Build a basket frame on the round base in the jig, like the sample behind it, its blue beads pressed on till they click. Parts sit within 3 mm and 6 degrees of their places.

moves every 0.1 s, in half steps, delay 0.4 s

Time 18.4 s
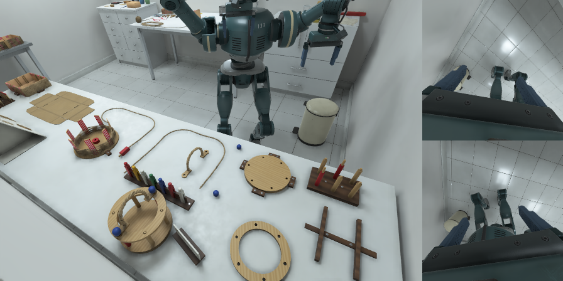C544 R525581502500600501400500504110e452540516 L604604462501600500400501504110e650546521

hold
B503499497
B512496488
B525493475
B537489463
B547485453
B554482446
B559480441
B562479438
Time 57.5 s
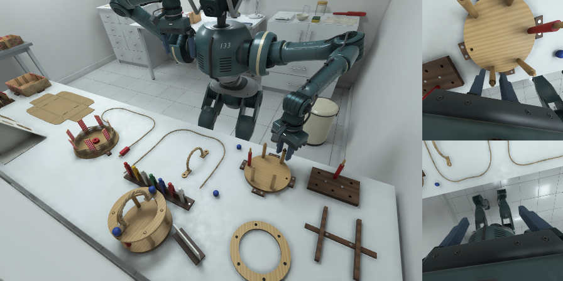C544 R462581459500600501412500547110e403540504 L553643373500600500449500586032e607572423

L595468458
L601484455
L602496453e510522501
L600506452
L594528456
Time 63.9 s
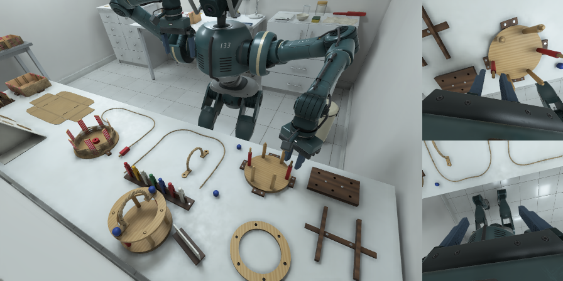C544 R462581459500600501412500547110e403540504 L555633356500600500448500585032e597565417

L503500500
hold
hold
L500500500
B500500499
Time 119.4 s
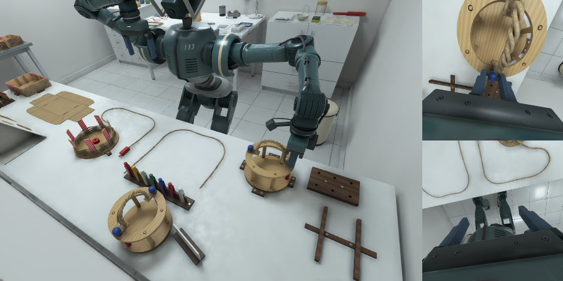C544 R423581462500600501412500547110e364540507 L554633355501600500549500587027e570574429

L500478500
L500486500
hold
hold
L500502500500500500473
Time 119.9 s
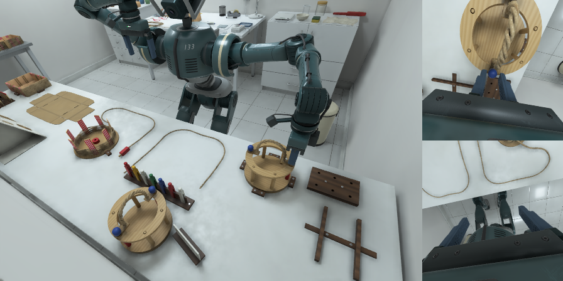C544 R423581462500600501412500547110e364539507 L554629355501600500549500587027e570573429

hold
hold
hold
hold
hold
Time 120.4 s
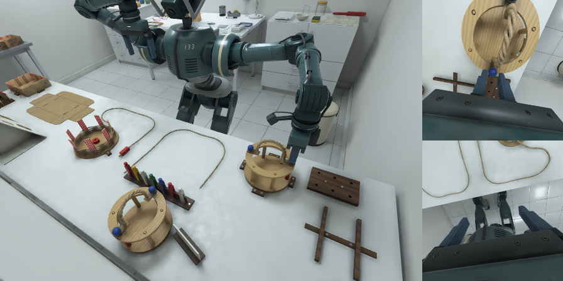C544 R423581462500600501412500547110e364539507 L554628355500600500549500587015e570572429

hold
L500508500
L500518500
L500524500
L501530501
L504536501
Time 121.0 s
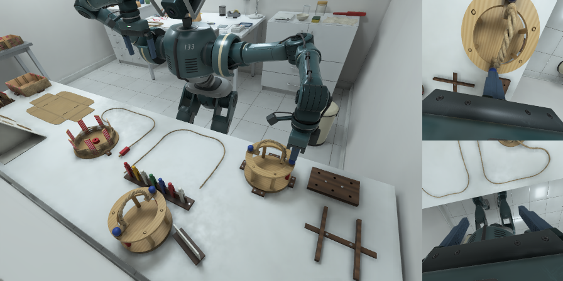C544 R423581462500600501412500547110e364539507 L554628355501600500549500587000e570572429

L504540501
hold
L506538503
L509524503
L507508504
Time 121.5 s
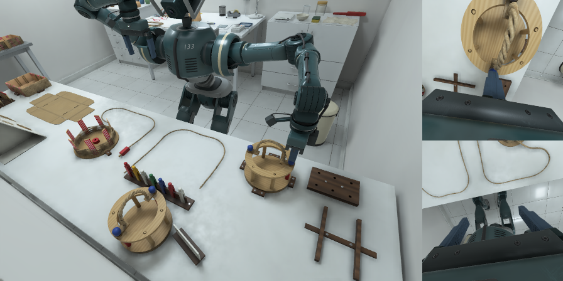C544 R422581463500600500412500547110e364539507 L553630355501600498549501587000e570573429

L504500501
L501494501501500501528
L500494500
hold
hold
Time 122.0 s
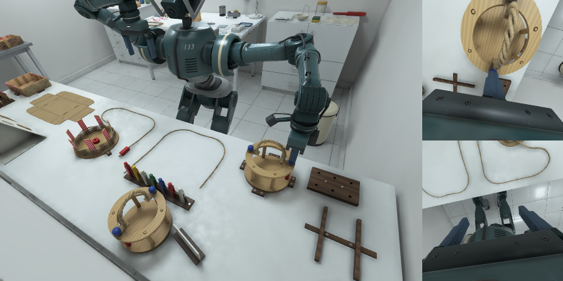C544 R423582463500600501412500547110e364540507 L554630355501600499549500587000e570573429

hold
hold
hold
L500510500
L500520500
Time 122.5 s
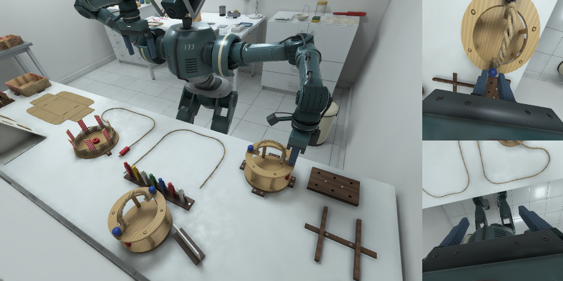C544 R423581462500600501412500547110e364539507 L554629355500600500549500587028e570572429

L500524500
L500518500
hold
hold
L500500500500500500472
hold
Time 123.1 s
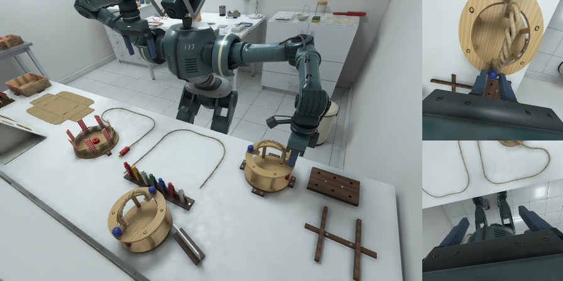C544 R423581462500600501412500547110e364539507 L554632355500600500549500587028e570573429

hold
hold
hold
L500496500
L500492500
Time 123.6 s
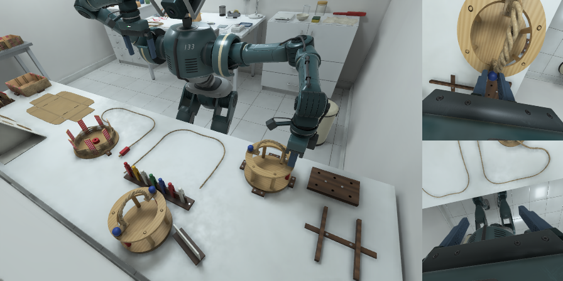C544 R423581462500600501412500547110e364539507 L554633355500600500549500587020e570574429

L500492500
hold
hold
hold
L500504500
L500510500500500500510
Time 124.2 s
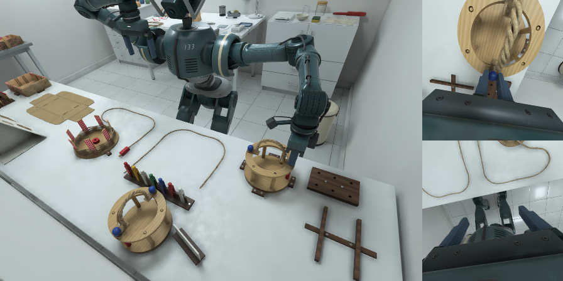C544 R423581462500600501412500547110e364539507 L554632355500600500549500587018e570573429

hold
L500504500
hold
L500498500
L500480500
L500456500
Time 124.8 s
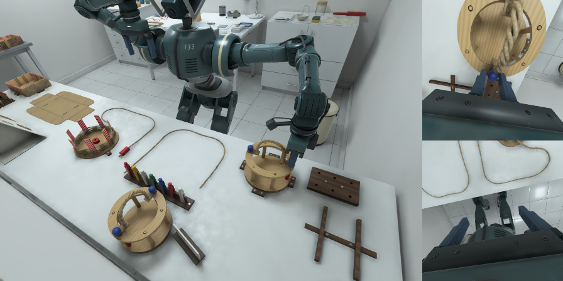C544 R423581462500600501412500547110e364539507 L554633355500600500549500587028e570574429

L503428500
L508410500500500500540
L526406502500500500540
L545410502500500500540
L565428501500500500532
L576446501
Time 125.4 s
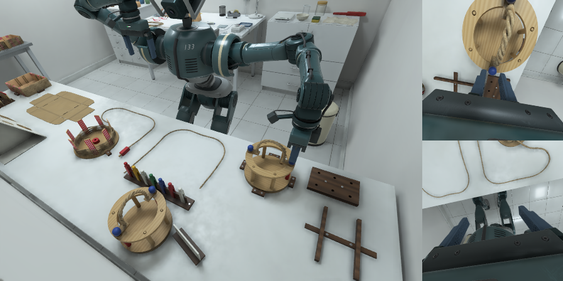C544 R423581462500600501412500547110e364539507 L554625355500600500549500587028e570571429

L568466501
L547482500
L525492499
L508498500
hold
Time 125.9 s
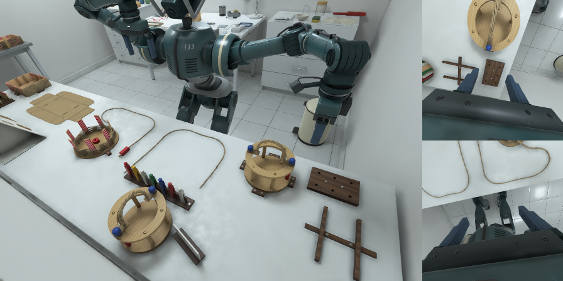C544 R423581462500600501412500547110e364539507 L568603356500600500549500587065e567565429

hold
hold
hold
hold
hold
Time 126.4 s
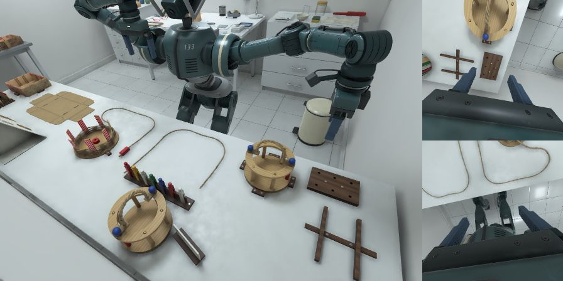C544 R423581462500600501412500547110e364539507 L574601356500600500549500587070e565564428

hold
hold
hold
hold
hold
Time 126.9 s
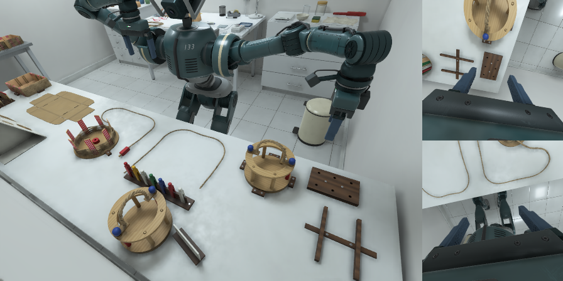C544 R423581462500600501412500547110e364539507 L574601356500600500549500587070e565564428

hold
hold
hold
hold
hold
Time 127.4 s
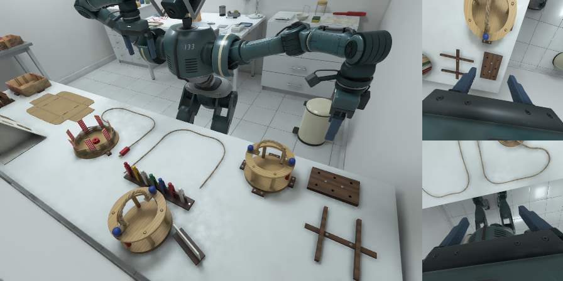C544 R423581462500600501412500547110e364539507 L574601356500600500549500587070e565564428

done
